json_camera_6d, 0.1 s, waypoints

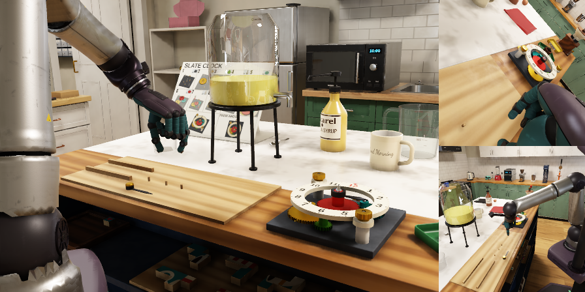R -110 2 953, 4 97 24, 97 2 -23, 19, tips 15 23 124, 15 70 125, 6 43 74, -10 40 66, -21 39 60. Base. Camera 359, -3 -97 -25
{"arm": {"position": [-0.110, 0.002, 0.953], "rotation": [0.229, -0.246, 0.942, 0.973, 0.018, -0.231], "gripper": 0.019, "thumb": [0.015, 0.023, 0.124], "index": [0.015, 0.070, 0.125], "middle": [0.006, 0.043, 0.074], "ring": [-0.010, 0.040, 0.066], "little": [-0.021, 0.039, 0.060]}, "base": [0.000, 0.000, 0.000]}

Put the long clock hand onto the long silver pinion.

{"arm": {"position": [-0.149, -0.002, 0.973], "rotation": [0.071, -0.250, 0.966, 0.997, -0.013, -0.077], "gripper": 0.018, "thumb": [0.015, 0.023, 0.124], "index": [0.014, 0.070, 0.125], "middle": [0.006, 0.043, 0.075], "ring": [-0.010, 0.040, 0.066], "little": [-0.020, 0.039, 0.060]}, "base": [0.000, 0.000, 0.000]}
